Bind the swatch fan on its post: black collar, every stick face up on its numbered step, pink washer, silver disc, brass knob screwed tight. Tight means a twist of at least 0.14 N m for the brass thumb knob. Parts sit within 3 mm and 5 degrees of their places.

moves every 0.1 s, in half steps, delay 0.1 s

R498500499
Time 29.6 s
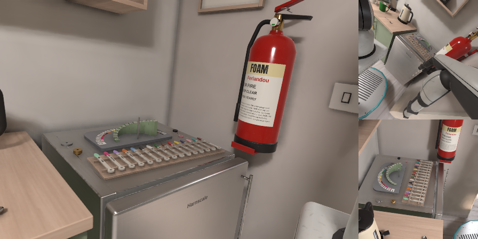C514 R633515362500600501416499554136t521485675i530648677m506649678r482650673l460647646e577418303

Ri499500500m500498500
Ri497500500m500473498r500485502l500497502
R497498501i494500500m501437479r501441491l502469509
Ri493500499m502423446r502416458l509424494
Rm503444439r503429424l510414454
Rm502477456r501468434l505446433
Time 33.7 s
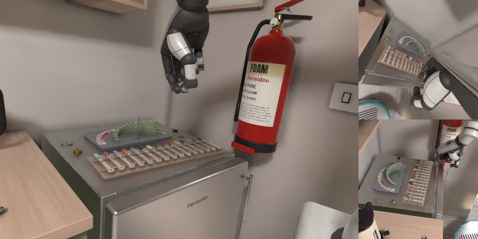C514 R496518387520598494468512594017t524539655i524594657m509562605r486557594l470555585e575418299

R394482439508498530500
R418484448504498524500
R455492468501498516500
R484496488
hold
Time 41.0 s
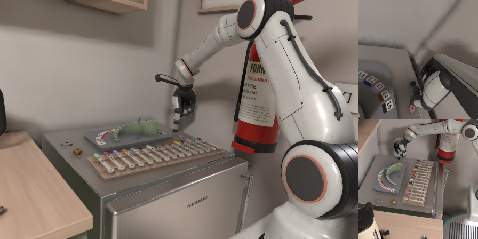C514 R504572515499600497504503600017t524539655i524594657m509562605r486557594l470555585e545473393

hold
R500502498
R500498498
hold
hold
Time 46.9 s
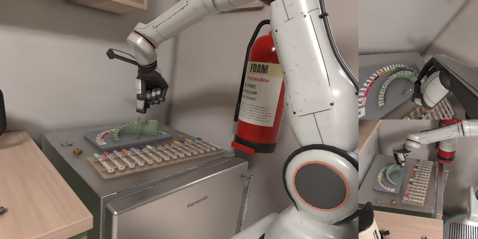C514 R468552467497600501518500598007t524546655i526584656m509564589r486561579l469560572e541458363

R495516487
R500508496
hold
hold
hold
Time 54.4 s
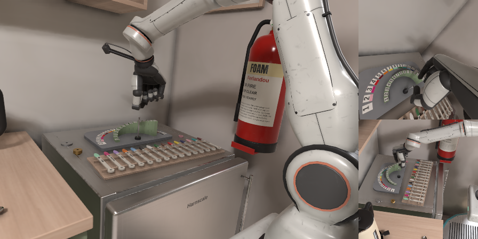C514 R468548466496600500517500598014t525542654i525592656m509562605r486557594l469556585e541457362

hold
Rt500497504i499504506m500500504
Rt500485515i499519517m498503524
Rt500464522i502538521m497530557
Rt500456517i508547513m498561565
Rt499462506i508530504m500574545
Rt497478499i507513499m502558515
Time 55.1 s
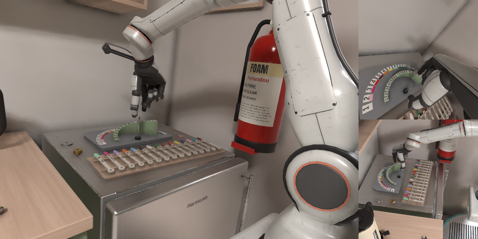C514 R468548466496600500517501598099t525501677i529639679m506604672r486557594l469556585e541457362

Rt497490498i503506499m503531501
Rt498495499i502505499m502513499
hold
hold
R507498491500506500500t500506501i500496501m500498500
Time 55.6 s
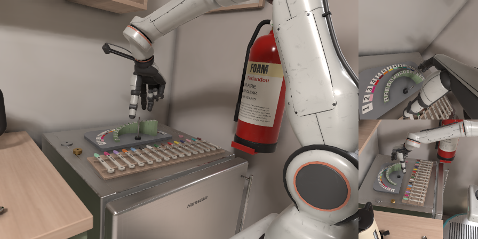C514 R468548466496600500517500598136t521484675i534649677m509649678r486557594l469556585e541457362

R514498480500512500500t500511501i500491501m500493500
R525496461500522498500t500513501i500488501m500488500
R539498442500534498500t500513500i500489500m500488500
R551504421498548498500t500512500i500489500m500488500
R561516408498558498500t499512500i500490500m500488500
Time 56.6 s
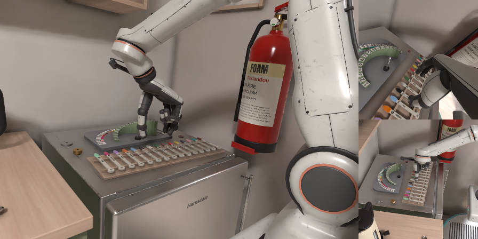C514 R488562435498600501575500566076t521520677i534617678m509617678r486557594l469556585e544454354

R509534489t500508500i500488500m500488500
R502516496498502500500t500509500i500487500m500488500
R502506498t500509500i500487500m500488500
Rt500509500i500487500m500488500
Rt500510500i500486500m500488500
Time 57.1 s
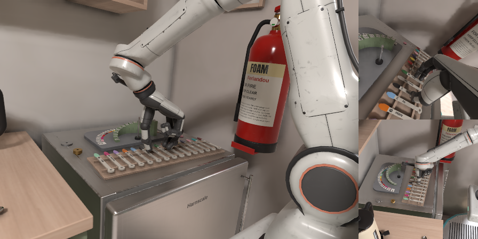C514 R490568432500600500579500562042t521533677i534597679m509598678r486557594l469556585e542455355

Rt500510500i500488500m500488500
Rt500511500m500495500
Rt500502500i500498500
Rt500503499i500497499m500497499r500500499l501500499
Rt500502500i500500499m500497500r500500501l501500500
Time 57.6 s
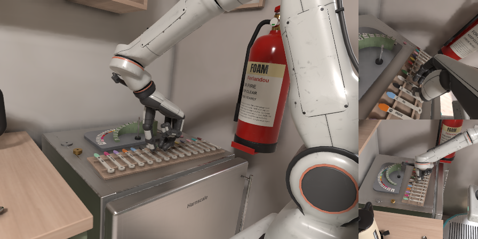C514 R490568432500600500579500562018t521545677i534584679m509586678r486557594l469556585e542455355

Rt500502499i500499499m500499499r500501500
Rt500505499i500498499m500499499r500501498l500500498
Rt500502500i500501500m500500501r499500500l500499500
Rt500501500i500501500m500499500l500499500
Rt500503499i499500500m500498499r500500498l500500499
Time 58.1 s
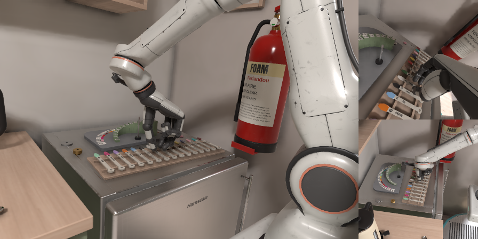C514 R490568432500600500579500562012t522550676i534582677m509584678r486557593l470555584e542455355

Rt501508498i499496499m500495498r500500496l501501496
Rr500500496
Rt500505499r500500496l501501496
Rt499494502i501504501m500504502r500500503l500500503
Rr500500503l500499503
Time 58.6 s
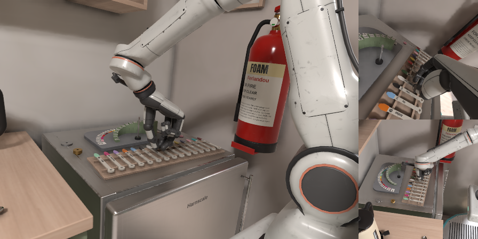C514 R490568432500600500579500562001t522557674i533579676m509579676r486557588l470556580e542455355

Rr500501505
Ri500501501r500500503l500500502
Rr500500502
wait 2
Rl501500500
hold
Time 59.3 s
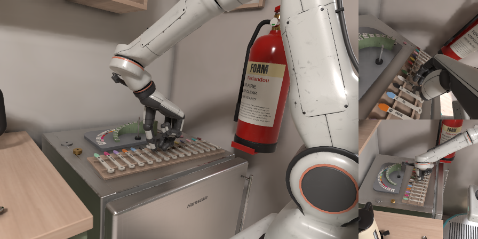C514 R490568432500600500579500562012t522550676i533584678m509583678r486557594l470556584e542455355

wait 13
R502508502
R502520502
R502524502
R502520500t500502500i500496500m500497500
R504512500t500504500i500494500m500495500
Rt500504500i500494500m500495500
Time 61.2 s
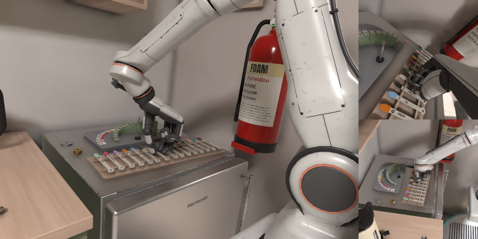C514 R490573433500600500579500562010t521550676i534582678m509582678r486557594l470556584e540456357

Rt500501500i500493500m500494500
Rt500504499i500498499m500498499
Rt501509497i499497498m500497498r500501497l500500498
Rt501514496i499496497m499496497r500500496l501500496
Rr500500496
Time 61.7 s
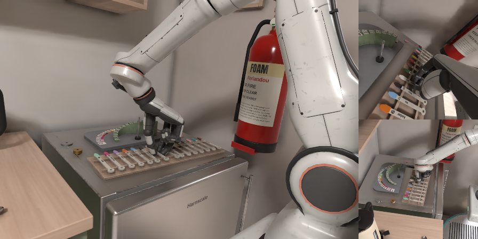C514 R490573433499600500579500562006t521551677i534578678m509579678r486557592l470556583e540456357

Rt501513496i499494498m499494497r500500496l501501496
Rr500500496l501501496
Rr500500496
R502500498r500501496l500501497
R502488498r500501496l500501497
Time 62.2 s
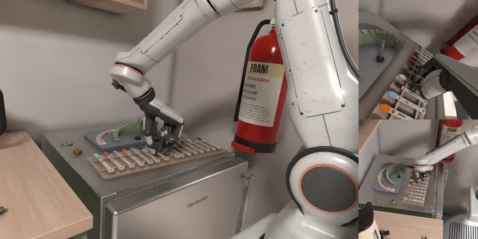C514 R490573433499600500579501562005t521552676i534578678m509578678r486557586l470557577e540456357

R500474500
R493452507500490500500i498493498r499501496l500501497
R484438512500476500500
R471424523500458500500
R460420532500444500500r500502499l500501499
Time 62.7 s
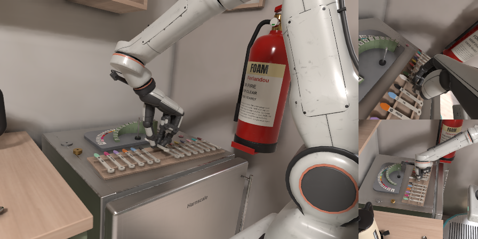C514 R487562435500600500570500571005t521552676i534578678m509578678r486558581l469558573e545454353

R455424537500436500500
R451432537502434500500
R451452537502432502500m500495498r499502499
R451474537500434502500
R451490539500432504500
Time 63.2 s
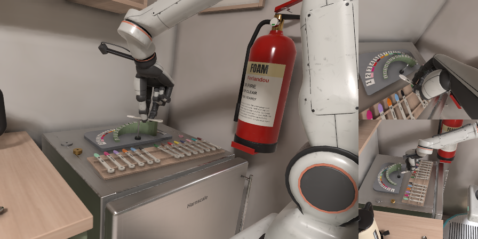C514 R474546444501600499517501599005t521552676i534578678m509579678r486561580l469559572e551452350

R453500537502434504500
R458502533502440504500
R460500532500442504500
R462504530499446506500
R464508530501448506500
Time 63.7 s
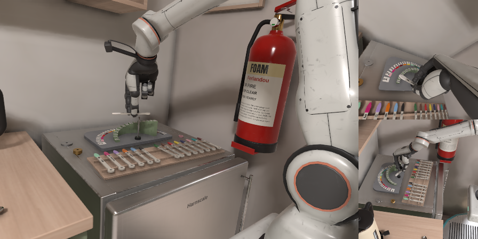C514 R461546454502600499459502591005t521552676i534578678m509579678r485561580l469559572e549454357

R475516523501464506500
R491522511501484506500
R500520502500496504500
R502510498
hold
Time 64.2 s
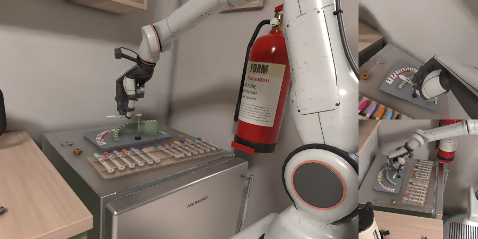C514 R457550458500600499440501580005t521552676i534578678m509579678r485561580l469559572e546455361

hold
hold
hold
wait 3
R504502500500502500500t501514496m499494497
R504504502500504500500t502515495i499492497m499493497
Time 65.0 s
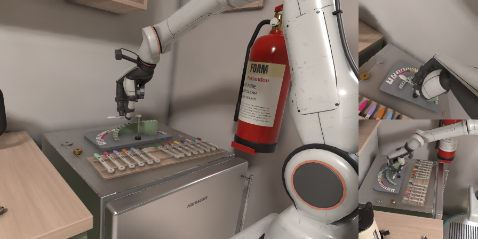C514 R457551458499600499441500581005t521552676i534578678m509579678r485561580l469559572e546455361

R504506502
R502504502
R502502500
R502502496i498492497
R502502496
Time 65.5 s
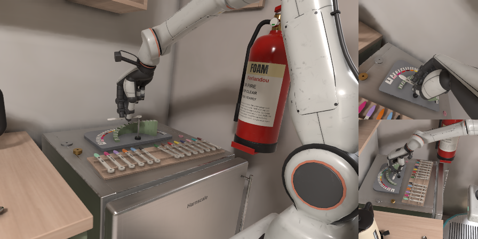C514 R457552458499600499442501581005t521552676i534578678m508578678r485561580l469559572e546456361

R500500498
hold
hold
hold
R500498498
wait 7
R502498498
R504500500
R504502500
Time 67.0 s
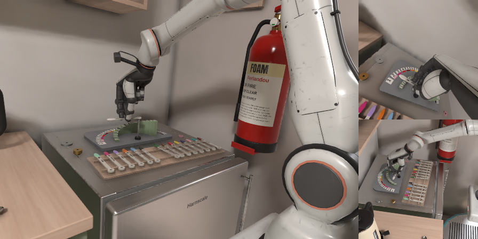C514 R456552458499600499442500581005t521552676i534578678m508578678r485561580l469559572e546456361

R502504500
R502508498
R502510498
R502512498
R502512498
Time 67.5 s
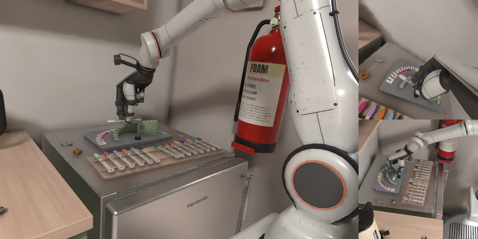C514 R456555458499600499442501581005t521552676i534578678m508578678r485561580l469559572e545456362

R502512498
R502512500
R502512500
R502510498
R502510498
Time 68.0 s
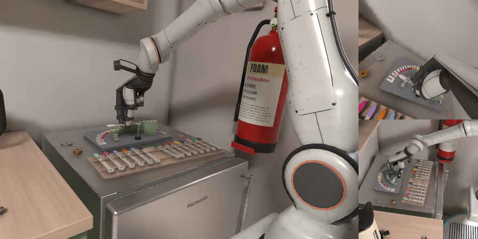C514 R456559458500600499442501581005t521552676i534578678m508578678r485561580l469559572e544457363

R502512498
R502514498
R502512498
R502510500
R502512500
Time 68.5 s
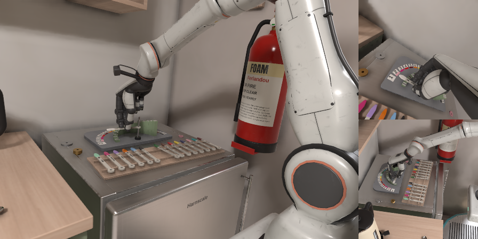C514 R456562458500600499442501581005t521552676i534578678m508578678r485561580l469559572e543457364

R504512498
R502512498
R502510500
R502510498
R502506498
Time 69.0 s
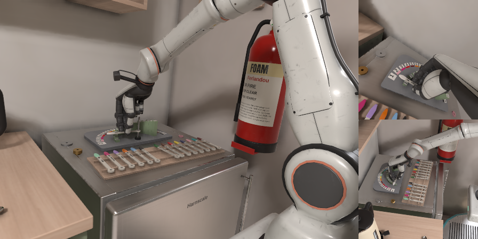C514 R457566458499600499442501581005t521552676i534578678m508578678r485561580l469559572e543458365

hold
hold
hold
Rt501508498i499496499m500497499
Rt500499500i500499500m500499500
Ri500501500m500501500
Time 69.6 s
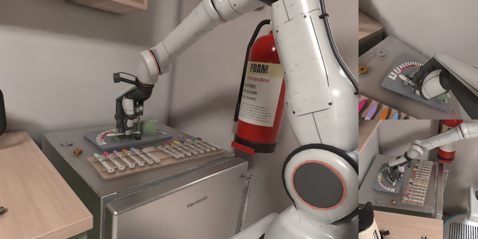C514 R457567458499600499442500581006t521551677i534578679m509579678r485561580l469559572e543458365

Rt500499500i500502500m500502500
Rt500499500i500503500m500503500
Rt500498500i500503500m500503500
Rt500496500i500503500m500503500
Rt500498500i500505500m500504500r500500504l500499502
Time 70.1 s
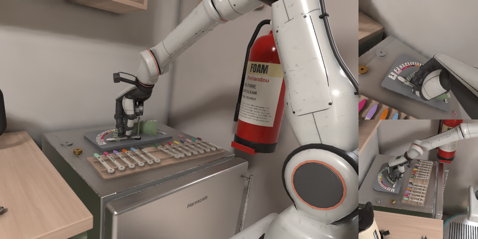C514 R457567458499600499442500581013t521548677i534582678m509583678r485561580l469559572e543458365

Rt501500500i500503500r500499506l501497507
Rr500498505l501498505
Rt500501500r500497509l501498508
R502496498l501499506
Rr500498506l501499506
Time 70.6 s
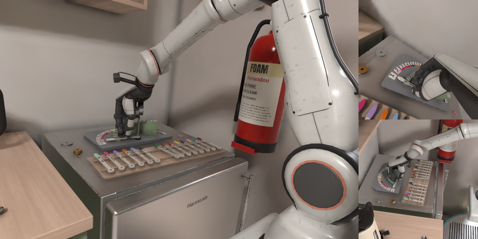C514 R457567458499600499442500581016t521548677i534585678m509586678r486558591l469556582e543458365

Rr500500503l501500502
R502490500r500500502l501500501
R502478500
R502454500
R502426500
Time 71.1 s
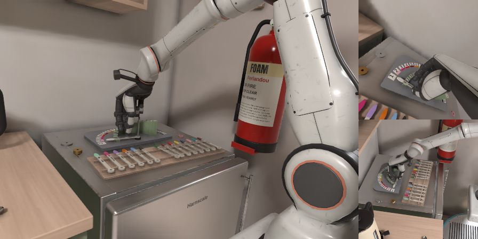C514 R457562458499600499442500581016t521548677i534585678m509586678r486557594l470556584e544457364

R518414500500510500500
R546420499500528500500
R572446502500544500500
R588482502500554498500
R598508503500562498500
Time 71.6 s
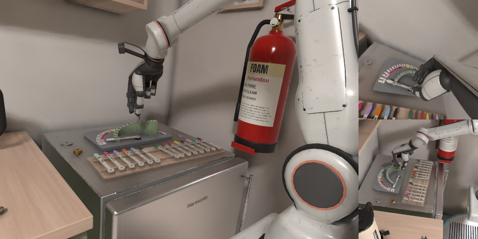C514 R470546459498600499468500595016t521548677i534585678m509586678r486557594l470556584e552453355

R612524503500570498500
R622536504500576496500t500502500i499499500m500498500
R628542505500580496500
R633546503498582496500
R627544503498578496500
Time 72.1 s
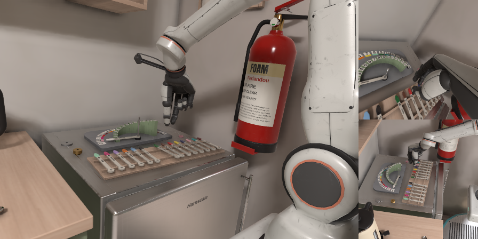C514 R502555460497600500537501593013t521550677i533584678m509584678r486557594l470556584e556452352

R618542504499574494500
R598540503499562494500
R574538501498546496500
R546536499498530496500
R520532500500514496500
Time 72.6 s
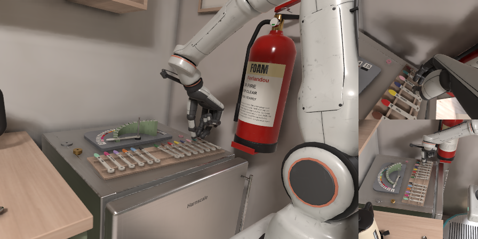C514 R526565461498600500578502563013t521550677i533584678m509584678r486557594l470556584e554453358

R506522499
hold
hold
hold
hold
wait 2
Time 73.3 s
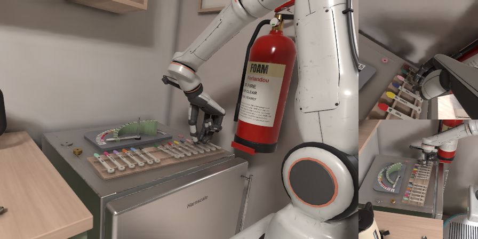C514 R526568461499600500579500561013t521550677i533584678m509584678r486557594l470556584e553454360

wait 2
R502510504
R501520506500498500500
R502524504
R502520502t500503500i500496500m500496500
R502512500t500505500i500494500m500494500
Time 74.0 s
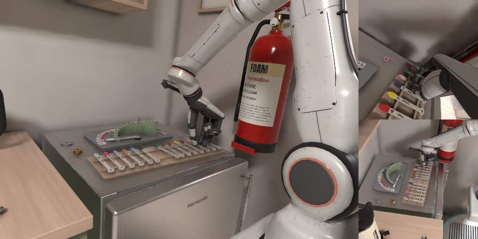C514 R526573462499600500578500562011t521550677i533583679m509583679r486557594l470556584e551455363

Rt500505500i500494500m500494500
Rt500501499i500496499m500498499
Rt501506498m500497498r500500499
Rt501510497i499496498m500496497r500500496l500500497
Rt501514496i499495498m500494497l501500496
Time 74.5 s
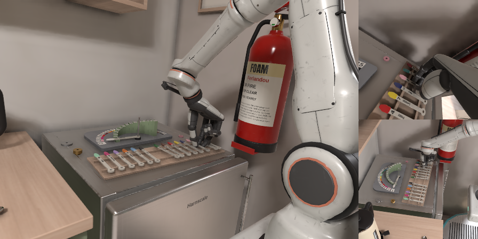C514 R526573462499600500578500562006t521551677i534579678m509579678r486557592l470556584e551455363

Rr500500496
Ri499494498r500500496l501501496
Rr500501496
Rr500501496l501501497
Rr500501496l500501497
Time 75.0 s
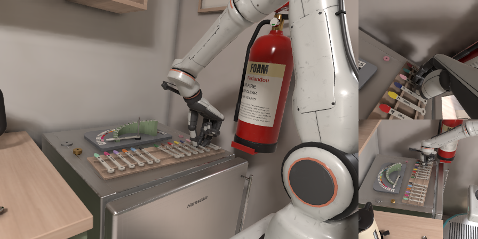C514 R526573462499600500578500562005t521552677i534579678m509579678r486558586l470557578e551455363

R502488498
R498474498500498500500r500501496l500501497
R486454500500492500500
R470440499500484500500r500501497l500501497
R442430499500470500500
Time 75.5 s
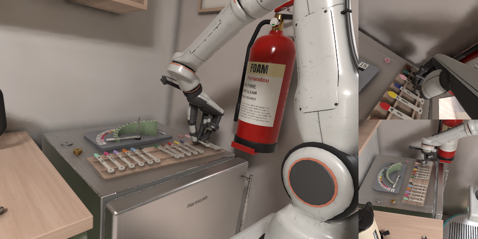C514 R523564462499600500574500567005t521552677i534579678m509579678r486559581l469558574e553453359

R420428497500456500500r499502498l500501499
R406424497500448500500
R396426496500444500500
R388448495500440502500
R382472496500436504500
